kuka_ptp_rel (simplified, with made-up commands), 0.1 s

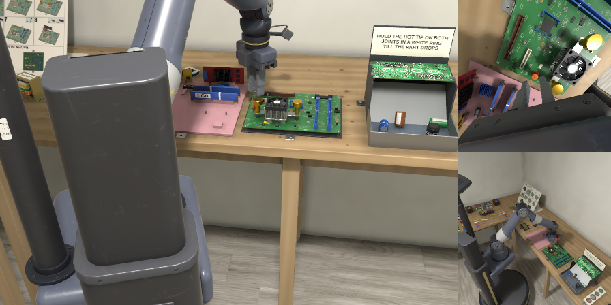R joints 38 45 77 0 58 28, 461 -309 870, 0 0 -100, -91 -42 0, 23. Torso joints 463. Base. Camera -712 -55 1469, 82 -12 -55, -17 -98 -3

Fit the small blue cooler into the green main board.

PTP_REL {A1 -0.50, A2 -0.16, A3 -0.71, A4 0.01, A5 0.78, A6 -1.48}
